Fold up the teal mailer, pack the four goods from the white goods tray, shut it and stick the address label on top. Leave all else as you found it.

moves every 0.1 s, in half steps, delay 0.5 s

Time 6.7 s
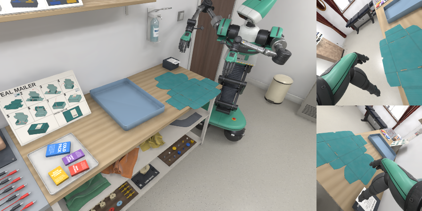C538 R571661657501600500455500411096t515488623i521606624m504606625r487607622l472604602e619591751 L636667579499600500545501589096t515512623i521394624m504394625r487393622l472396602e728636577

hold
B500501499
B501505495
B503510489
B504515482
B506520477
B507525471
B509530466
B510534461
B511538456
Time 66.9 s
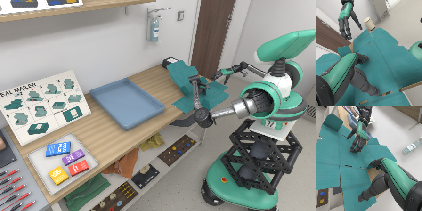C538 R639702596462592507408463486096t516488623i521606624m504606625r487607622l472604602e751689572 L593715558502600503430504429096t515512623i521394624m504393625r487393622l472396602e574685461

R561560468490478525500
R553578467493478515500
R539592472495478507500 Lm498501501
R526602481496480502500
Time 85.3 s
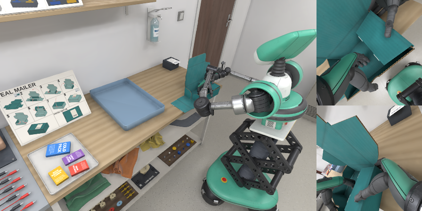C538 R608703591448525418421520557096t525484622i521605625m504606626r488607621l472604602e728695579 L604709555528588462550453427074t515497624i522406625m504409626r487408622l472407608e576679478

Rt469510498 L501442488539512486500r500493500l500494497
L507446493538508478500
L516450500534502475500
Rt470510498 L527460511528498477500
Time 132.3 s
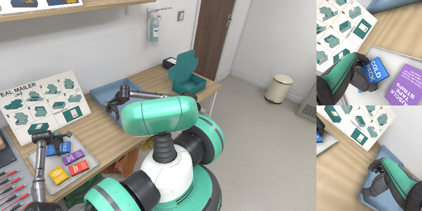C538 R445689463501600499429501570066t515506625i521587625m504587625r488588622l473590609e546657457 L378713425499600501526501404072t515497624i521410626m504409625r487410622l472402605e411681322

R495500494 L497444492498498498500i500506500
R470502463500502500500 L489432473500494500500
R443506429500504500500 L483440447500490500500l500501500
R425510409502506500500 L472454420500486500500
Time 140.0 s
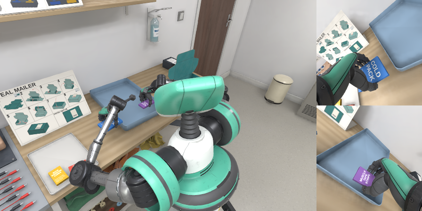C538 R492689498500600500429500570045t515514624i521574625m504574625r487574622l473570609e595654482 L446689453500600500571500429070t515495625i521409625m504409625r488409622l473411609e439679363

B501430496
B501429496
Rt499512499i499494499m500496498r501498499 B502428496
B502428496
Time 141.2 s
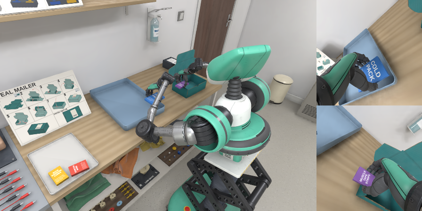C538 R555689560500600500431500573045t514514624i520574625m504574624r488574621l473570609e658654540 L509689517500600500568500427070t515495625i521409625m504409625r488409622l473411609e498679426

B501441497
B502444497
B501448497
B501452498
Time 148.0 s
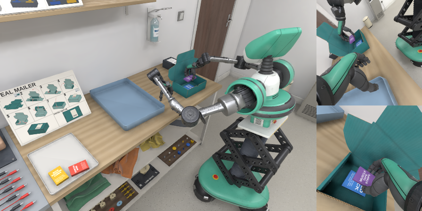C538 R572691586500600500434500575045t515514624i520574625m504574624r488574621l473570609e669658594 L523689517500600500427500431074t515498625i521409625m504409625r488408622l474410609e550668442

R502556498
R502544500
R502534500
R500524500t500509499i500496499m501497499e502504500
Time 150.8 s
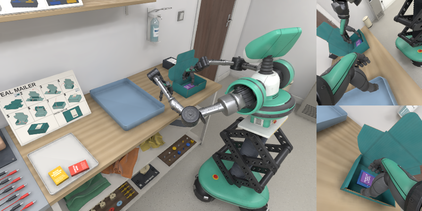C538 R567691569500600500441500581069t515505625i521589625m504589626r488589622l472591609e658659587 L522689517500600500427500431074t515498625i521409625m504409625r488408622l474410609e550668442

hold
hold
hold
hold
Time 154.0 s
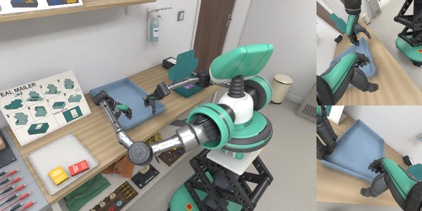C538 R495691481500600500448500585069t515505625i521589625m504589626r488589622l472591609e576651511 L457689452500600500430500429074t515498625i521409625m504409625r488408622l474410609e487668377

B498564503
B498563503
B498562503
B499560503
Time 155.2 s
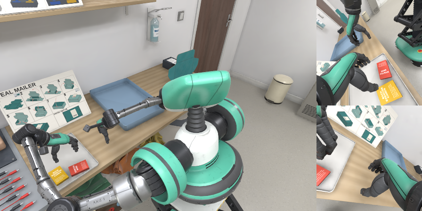C538 R438691422500600500446500584069t515505625i521589625m504589626r488589622l472591609e518651455 L401689392500600500431500427074t515498625i521409625m504409625r488408622l474410609e433668319

B499534502
B499530502
B499527501
B499522501
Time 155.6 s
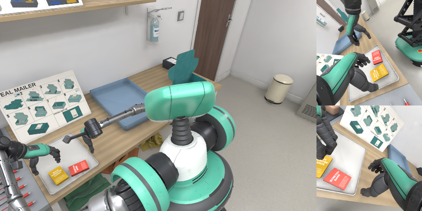C538 R424691407500600500445500584069t515505625i521589625m504589626r488589622l472591609e504651441 L387689377500600500432500427074t515498625i521409625m504409625r488408622l474410609e419668303

B500518501
B500514501
B500510500
B500505500
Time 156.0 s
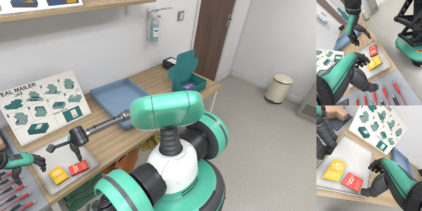C538 R414691396500600500445500583069t515505625i521589625m504589626r488589622l472591609e493651430 L377689366500600500432500426074t515498625i521409625m504409625r488408622l474410609e409668292

hold
hold
hold
hold
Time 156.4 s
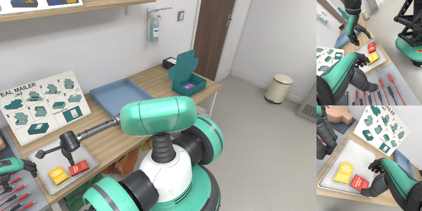C538 R408691390500600500445500583069t515505625i521589625m504589626r488589622l472591609e487651424 L371689359500600500433500426074t515498625i521409625m504409625r488408622l474410609e404668286

hold
R503532506e505496508
R505564512e509506513
R506578516e511520513
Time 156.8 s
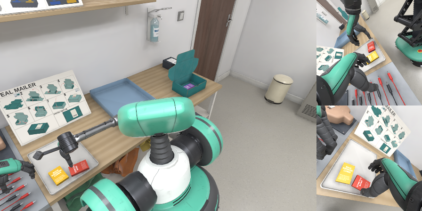C538 R407691389500600500444500583069t515505625i521589625m504589626r488589622l472591609e486651423 L371689359500600500433500426074t515498625i521409625m504409625r488408622l474410609e403668285

R505574512500498500500
R503564508e508540503
R502556502
R502542500
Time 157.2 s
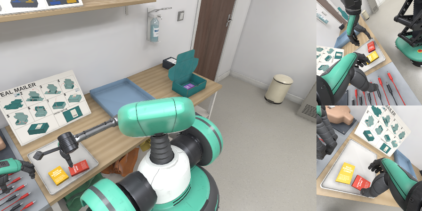C538 R407693389500600500444500583069t515505625i521589625m504589626r488589622l472591609e487651424 L371689359500600500433500426074t515498625i521409625m504409625r488408622l474410609e403668285

R502528500
R502514500
hold
R500502500t500503500i500497500m500497500r500497500l500496501
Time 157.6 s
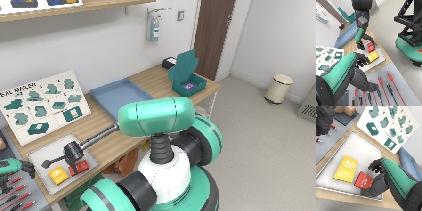C538 R408708392500600500444500583069t515505625i521589625m504589626r488589622l472591609e489657425 L371689359500600500433500426074t515498625i521409625m504409625r488408622l474410609e403668285

Rt500508500i500491500m500491500r500492500l500491501
Rt500512500i500488500m500488500r500488500l500487500
Rt500512500i500489500m500488500r500489500
Rt500510500i500495500m500495500r500495500l500497500
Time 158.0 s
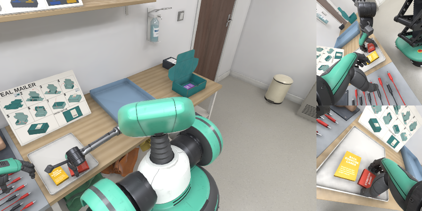C538 R408714392500600500444500583069t515505624i521589625m504589625r488589622l472591609e489660425 L371689359500600500432500426074t515498625i521409625m504409625r488408622l474410609e403668285

Rt500501500i501500500m500501500r500496500l500498500
Rt500506500i500498500m500501500r500499500
Rt501510499i500495499m500499499
R500498500t501512499m500498499
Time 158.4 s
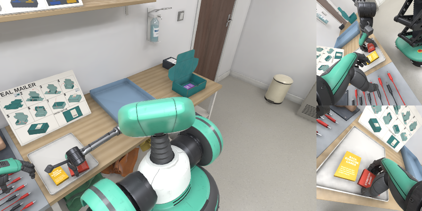C538 R408714392500600500444500583057t515509624i521581625m504582625r488582622l473582610e489660425 L371689359500600500433500426074t515498625i521409625m504409625r488408622l474410609e403668285

R500472500t501513498i500493499m500496499l500498500
R502442504t500513499m500496500r500498500
R508430517500498500500l500498500
R516436537500494500500e524466538 L506500503
R526446564500490500500i500492499 L529508529
R534454585500486500500 L554516559
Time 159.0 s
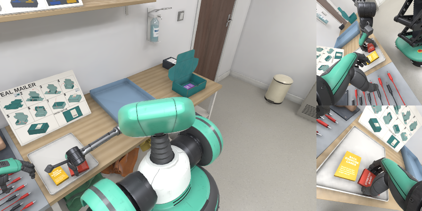C538 R408714392500600500444500583051t515512625i521578625m504578625r488577622l473576609e489660425 L371689359500600500432500426074t515498625i521409625m504409625r488408622l474410609e403668285

R540460597500486500500r500498499 L568520574
R540460599500484500500 L570522574
R540460599500484500500e580480558 L563526564
R537464591500486498500e577480549 L553532553
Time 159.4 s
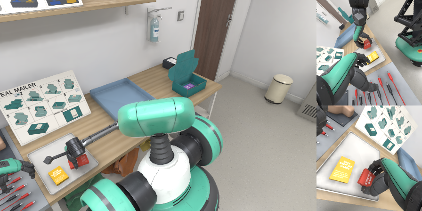C538 R410703395500600500442500582050t515512625i521578625m504578625r488577622l473574609e491655429 L371689359500600500433500426074t515498625i521409625m504409625r488408622l474410609e403669285

R526476558500492498500e549488527 L542540542
R510492521e519496510 L531542533
L518528516
L507510505
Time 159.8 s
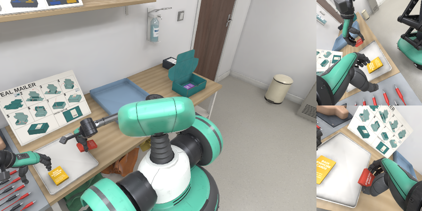C538 R417694414500600500434500575050t515513625i521578625m504578626r488574621l473574609e505652443 L383693372500600499432500426074t515498625i521409625m504409625r488408622l474410609e404673290

hold
hold
hold
hold
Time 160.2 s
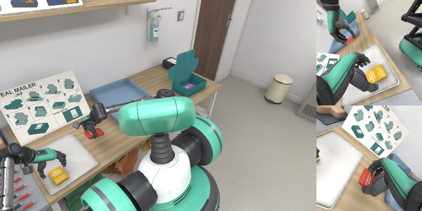C538 R423689427500600500429500571050t515513625i521578625m504578626r488574621l473574609e516649450 L392701382500600499432500426074t515498625i521409625m504409625r488408622l474410609e405678294

L496530502
L496558504
L498562504500502500500
L498544502t500498500i500505500m500503500r500502500l499502500
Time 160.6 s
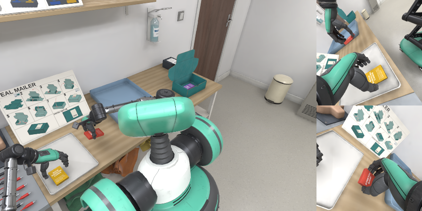C538 R422689427500600500429500571050t515513625i521578625m504578626r488574621l473574609e515649449 L393702383500600500433500426074t515498625i521409625m504409625r488408622l474410609e405678294

L500524502t500493500i500510500m500508500r500508500l499507500
Lt500489500i500514500m500512500r500512500l499510500
Lt500489499i500506500m500512500r500512500
Lt500491499i500505500m500505500r500505500l499501499
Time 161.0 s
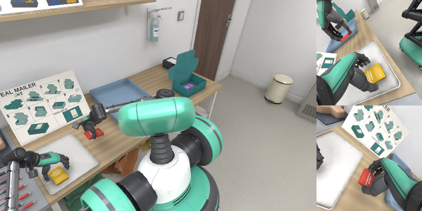C538 R422689427500600500429500571050t515513625i521578625m504578626r488574621l473574609e515649449 L393710383500600500432500426074t515498625i521409625m504409625r488408622l474410609e406680294

Lt500503500i499500500l500501500
Lt499497500i499503500l500502500
Lt500492500i500505500m500502500
L500496500t500487499i500506500r500502500
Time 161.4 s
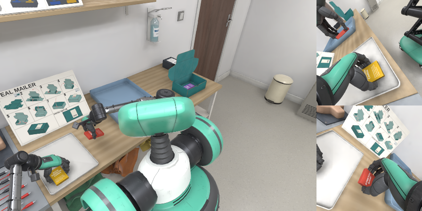C538 R422689427500600500429500571050t515513625i521578625m504578626r488574621l473574609e515649449 L393714384500600500432500427057t515491625i521420625m504417625r488417622l473420610e407682294

L498472500m500503500
L498444500500498500500t500487499i500507499m500504499l500502500
L492430505500490500500t500488499i500508499m500505499
L487432507500478500500
L477436512500466500500
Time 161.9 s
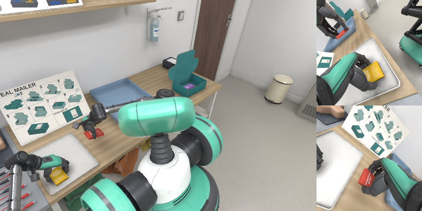C538 R422689427500600500429500571050t515513625i521578625m504578626r488574621l473574609e515649449 L392714384500600500432500427055t515490624i521421625m504419625r488420622l473422609e407682294

L472440517500456502500
L468442517500452502500e490476497
L470446517500452500500e490476499
L481464510500470500500
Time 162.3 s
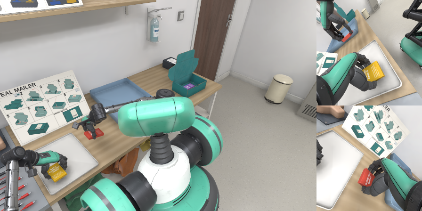C538 R422689427500600500429500571050t515513625i521578625m504578626r488574621l473574609e515649449 L392705384500600500434500425053t515489624i521421625m504420625r488420622l473424609e406680295

Rt502512499m501495499r500499500 L492486505500488500500
hold
hold
hold
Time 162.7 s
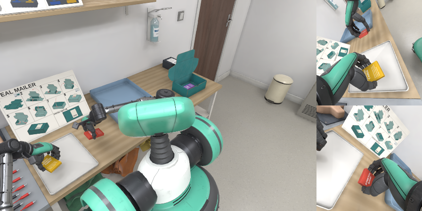C538 R422689427501600500429500571050t515513625i521578625m504578626r488574621l473574609e515649449 L386692387500600500458500409053t515489624i521421625m504420625r488420622l473424609e404675295

B500497500
B500492500
B500486499
B501480499
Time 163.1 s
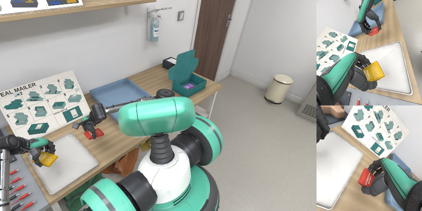C538 R422689427500600500429500571050t516512625i521578625m504578626r488573621l473574609e515649449 L383688388500600500471500404053t515489624i521421625m504420625r488420622l473424609e403673296

L504498502 B501474498
B501469499
B501464498
B502458498
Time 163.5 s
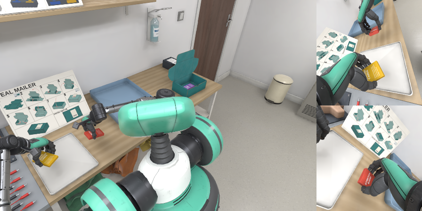C538 R423689427501600500429500571050t516512625i521578625m505578626r488573621l473574609e516649450 L384688389500600500471500404053t515489624i521421625m504420625r488420622l473424609e404673297

B502453497
B501449498
Rt499512499 B501445497
B502440497
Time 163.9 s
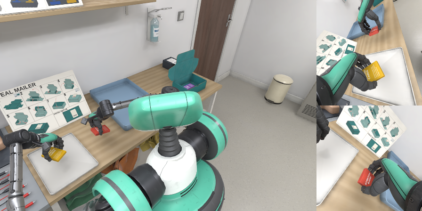C538 R430689435501600500430500571050t516512625i521578625m505578626r488573621l473574609e524649458 L391688397500600500471500404053t515489624i521421625m504420625r488420622l473424609e411673304

B502436497
B502433497
B502431496
B502428496
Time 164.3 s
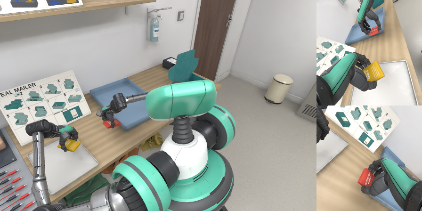C538 R444689450501600500430500572050t516512625i521578625m505578626r488573621l473574609e537649471 L405688412500600500470500405053t515489624i521421625m504420625r488420622l473424609e423673319

B502426496
B502424497
B503423496
Rt502512499i499493500 B503422496
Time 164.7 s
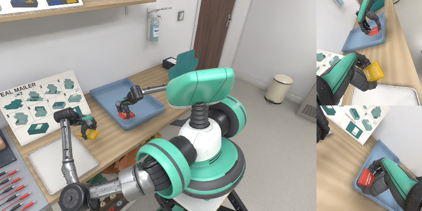C538 R463689469501600500431500572050t515512625i521577625m505578626r488573621l473574609e556649490 L423688432500600500469500405053t515489624i521421625m504420625r488420622l473424609e441673339

B502422496
B502422496
B502423496
B503424496
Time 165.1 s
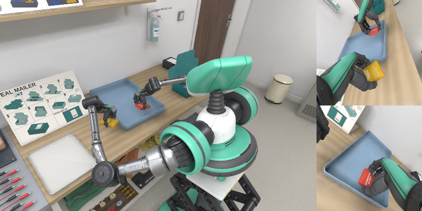C538 R485689492501600500432500573050t515512625i521577625m505578626r488573621l473574609e579649512 L445688455500600500468500405053t515489624i521421625m504420625r488420622l473424609e462673362

B502426497
B502428496
B502430496
B502432496
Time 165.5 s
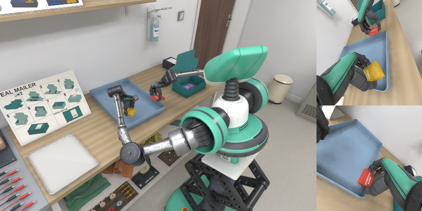C538 R509689516501600500432500574050t516512625i521578626m505577626r488573621l473574609e603649535 L469688479500600500467500406053t515489624i521421625m504420625r488420622l473424609e484673386

Rt500512499 B502436497
B502440497
B502444497
B502447498
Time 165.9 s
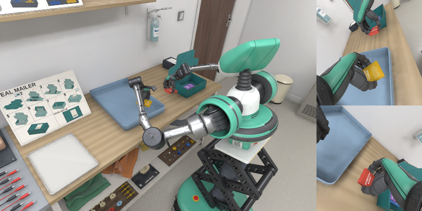C538 R532689539500600500433500574050t516512625i521578626m505577626r488573621l473574609e627649557 L492688503500600500466500406053t515489624i521421625m504420625r488420622l473424609e506673409

B502452498
B501457498
B501463498
B501468498
